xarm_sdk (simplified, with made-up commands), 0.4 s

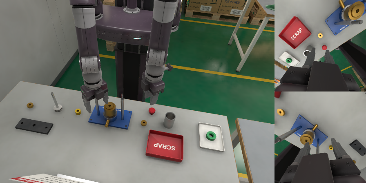R 441 -45 966, 0 0 -100, 77 -64 0, 74. L 381 180 998, -1 0 -100, -77 -64 1, 34. Base. Camera 935 196 1596, -69 -10 -71, -18 98 5
right.set_servo_cartesian([440.5, -45.1, 965.9, -179.9, 0.0, 50.2])
right.set_gripper_position(669)
left.set_servo_cartesian([380.5, 179.9, 997.5, 179.6, 0.0, -50.1])
left.set_gripper_position(308)
base.move(0.0, 0.0, 0.0)

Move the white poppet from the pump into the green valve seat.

right.set_servo_cartesian([398.1, -7.1, 931.4, -179.7, 0.1, 50.2])
left.set_servo_cartesian([380.1, 180.6, 997.6, 179.6, -0.1, -50.1])
